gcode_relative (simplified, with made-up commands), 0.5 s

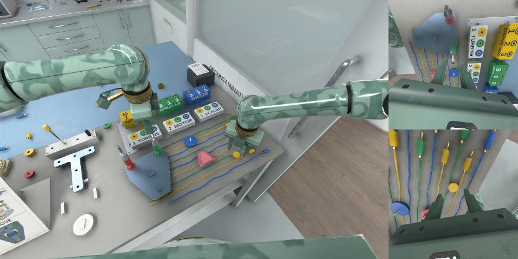R 426 -189 56, -1 0 -100, -57 -82 0, 50. L 451 115 190, 1 0 -100, 99 16 1, 32. Base. Head -4 51. Camera 107 -5 592, 62 -4 -78, -6 -100 0

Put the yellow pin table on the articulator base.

T1 G91 G1 X3.5 Y-3.5 Z-25.8
